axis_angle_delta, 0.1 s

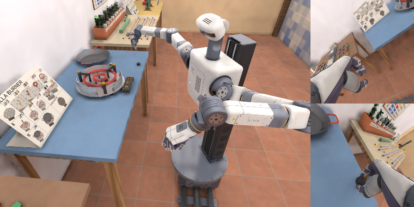R 295 -916 60, 0 -1 -100, 21 -98 0, 14, tips 15 26 124, 15 66 125, 7 44 64, -10 42 57, -22 41 52. L 420 410 224, 0 -1 -100, -94 33 -1, 16, tips 15 -31 124, 24 -62 125, 6 -62 125, -10 -40 66, -21 -39 59. Base. Camera 632 846 819, -23 -74 -63, -95 30 -1

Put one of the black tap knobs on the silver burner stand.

right position: 1.4 4.9 1.5; rotation: 0.01 -0.03 1.00 9.3; gripper: 0.0; thumb: 0.1 1.7 -0.5; index: 0.2 -1.7 -0.5; middle: 0.0 0.0 -0.1; ring: 0.0 0.0 0.0; little: 0.1 0.0 0.0
left position: 0.0 0.0 0.0; gripper: 1.6; thumb: 0.0 0.0 0.0; index: 0.1 0.0 0.0; middle: 0.0 0.0 0.0; ring: 0.0 0.0 0.0; little: 0.0 0.0 0.0
base: 0.0 0.0 0.0
